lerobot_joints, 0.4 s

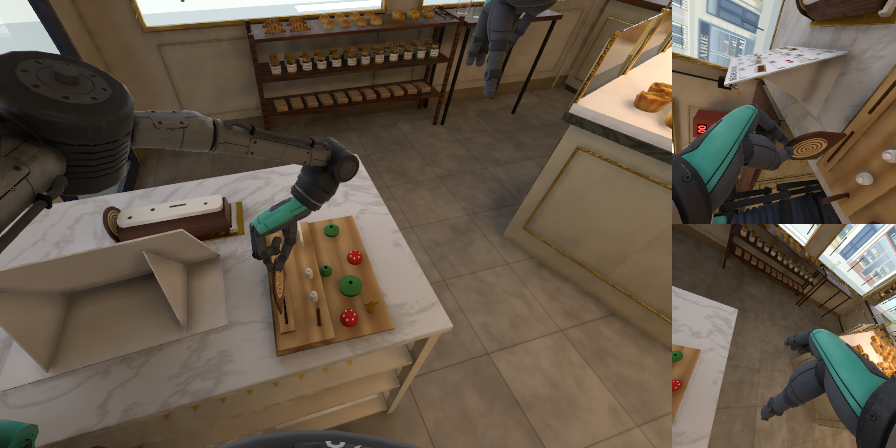R joints 93 38 -71 86 -116 85 -136, 589 -154 441, 0 0 -100, 100 0 0, 96, tips 15 -12 123, 21 106 124, 4 106 125, -13 107 122, -28 104 102. L joints 91 16 -121 74 105 -110 145, 390 160 162, -49 -2 -87, 17 -98 -7, 0, tips 15 -40 124, 16 -55 126, 7 -44 70, -10 -40 62, -21 -40 56. Torso joints 428. Base. Camera 81 9 627, 67 8 -74, 12 -99 0
{"right_j1.pos": 93.4, "right_j2.pos": 37.7, "right_j3.pos": -70.9, "right_j4.pos": 85.5, "right_j5.pos": -115.9, "right_j6.pos": 85.0, "right_j7.pos": -135.6, "right_grip.pos": 100, "right_thumb_x.pos": 14.9, "right_thumb_y.pos": -12.0, "right_thumb_z.pos": 123.1, "right_index_x.pos": 21.1, "right_index_y.pos": 105.6, "right_index_z.pos": 124.2, "right_middle_x.pos": 3.9, "right_middle_y.pos": 106.3, "right_middle_z.pos": 125.3, "right_ring_x.pos": -12.5, "right_ring_y.pos": 106.7, "right_ring_z.pos": 121.6, "right_little_x.pos": -28.1, "right_little_y.pos": 104.4, "right_little_z.pos": 102.2, "left_j1.pos": 91.4, "left_j2.pos": 16.1, "left_j3.pos": -120.8, "left_j4.pos": 73.7, "left_j5.pos": 104.9, "left_j6.pos": -110.5, "left_j7.pos": 145.0, "left_grip.pos": 0, "left_thumb_x.pos": 14.9, "left_thumb_y.pos": -40.4, "left_thumb_z.pos": 124.0, "left_index_x.pos": 16.1, "left_index_y.pos": -55.0, "left_index_z.pos": 125.8, "left_middle_x.pos": 6.6, "left_middle_y.pos": -43.7, "left_middle_z.pos": 70.1, "left_ring_x.pos": -10.0, "left_ring_y.pos": -39.8, "left_ring_z.pos": 62.3, "left_little_x.pos": -21.0, "left_little_y.pos": -39.6, "left_little_z.pos": 56.4, "t1.pos": 428.2, "forward.pos": 0.0, "left.pos": 0.0, "turn_left.pos": 0.0}

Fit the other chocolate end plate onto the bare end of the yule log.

{"right_j1.pos": 93.8, "right_j2.pos": 37.9, "right_j3.pos": -71.5, "right_j4.pos": 85.6, "right_j5.pos": -115.5, "right_j6.pos": 84.7, "right_j7.pos": -135.5, "right_grip.pos": 100, "right_thumb_x.pos": 14.9, "right_thumb_y.pos": -12.0, "right_thumb_z.pos": 123.1, "right_index_x.pos": 21.1, "right_index_y.pos": 105.6, "right_index_z.pos": 124.2, "right_middle_x.pos": 3.9, "right_middle_y.pos": 106.3, "right_middle_z.pos": 125.3, "right_ring_x.pos": -12.6, "right_ring_y.pos": 106.7, "right_ring_z.pos": 121.6, "right_little_x.pos": -28.2, "right_little_y.pos": 104.3, "right_little_z.pos": 102.2, "left_j1.pos": 102.7, "left_j2.pos": 16.2, "left_j3.pos": -124.5, "left_j4.pos": 84.8, "left_j5.pos": 101.4, "left_j6.pos": -110.5, "left_j7.pos": 133.4, "left_grip.pos": 0, "left_thumb_x.pos": 16.9, "left_thumb_y.pos": -54.4, "left_thumb_z.pos": 120.0, "left_index_x.pos": 18.3, "left_index_y.pos": -39.8, "left_index_z.pos": 120.6, "left_middle_x.pos": 6.6, "left_middle_y.pos": -43.7, "left_middle_z.pos": 66.2, "left_ring_x.pos": -10.0, "left_ring_y.pos": -39.8, "left_ring_z.pos": 59.3, "left_little_x.pos": -21.0, "left_little_y.pos": -39.6, "left_little_z.pos": 54.3, "t1.pos": 427.5, "forward.pos": 0.1, "left.pos": -0.1, "turn_left.pos": 0.0}
